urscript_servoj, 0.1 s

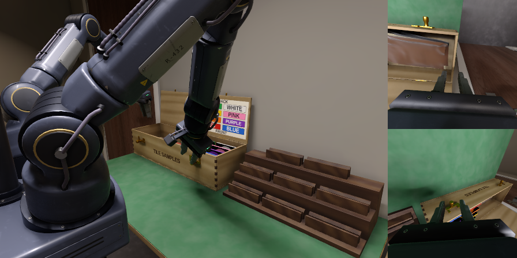R joints 24 38 29 123 -24 8 16, 431 -73 136, 26 55 -80, -11 84 54, 35. L joints 3 42 -30 72 8 51 -28, 585 413 187, 21 0 -98, 0 100 0, 28. Torso joints 572. Base. Camera -38 -610 412, 66 71 -25, 73 -68 -3
servoj([0.4155, 0.6686, 0.5120, 2.1473, -0.4137, 0.1391, 0.2747]) # right
rq_move(173) # right
servoj([0.0464, 0.7352, -0.5183, 1.2503, 0.1312, 0.8857, -0.4890]) # left
rq_move(190) # left
set_torso([0.572])
set_base([0.000, 0.000, 0.0000])

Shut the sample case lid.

servoj([0.5742, 0.7575, 0.6049, 2.1822, -0.3995, 0.0272, 0.2444]) # right
set_base([0.000, 0.000, -0.0002])
